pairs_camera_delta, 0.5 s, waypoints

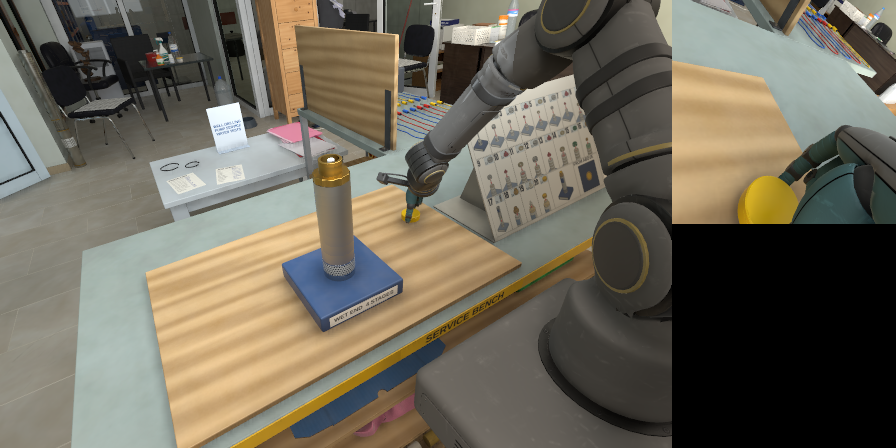R 179 -27 850, -9 79 61, 39 -54 75, 24, tips 13 14 105, 13 66 105, 6 36 55. Base. Camera 1273, -7 -83 -56

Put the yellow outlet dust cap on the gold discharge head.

position x=-27 y=-63 z=-74 rotation rx=-0.2 ry=-1.6 rz=-1.3 grip=-15 thumb thumb_x=+1 thumb_y=+10 thumb_z=-1 index index_x=+1 index_y=-10 index_z=-2 middle middle_x=+0 middle_y=+1 middle_z=-2
